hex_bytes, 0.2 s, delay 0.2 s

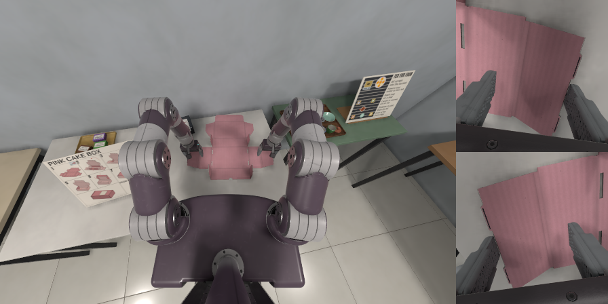R 232 808 455, -7 100 -1, -100 -7 0, 83. L -204 808 448, 7 100 -1, -100 7 -1, 82. Base. Head 0 60. Camera 861, 0 87 50, 100 0 0

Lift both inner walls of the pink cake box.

8047E68818008008002197FA82087F7F580680104F800800800800800
